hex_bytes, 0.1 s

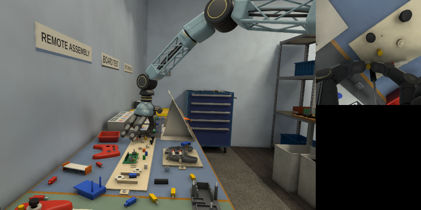R -62 281 1056, -2 100 -4, -62 -4 -78, 8, tips 0 -17 158, 30 125 157, 0 14 160, -30 125 157. Camera 1103, 0 11 99, 100 -3 0

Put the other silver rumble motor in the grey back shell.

800800800800800800FFF8008157F28007E681A8007D97F08007BE835
